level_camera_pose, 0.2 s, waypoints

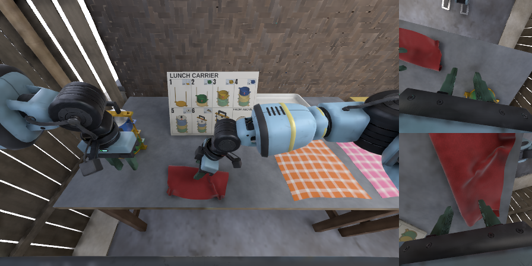R -5 455 254, -37 93 4, -10 0 -99, 56. L -215 350 206, 1 100 0, -100 1 0, 36. Base. Head 0 46. Camera 1304, 0 72 70, 100 0 0
R499614314463593504490500401056 L446588302501600500400501500036 B500500500 E500500

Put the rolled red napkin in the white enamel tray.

R498617314463593504489500401056
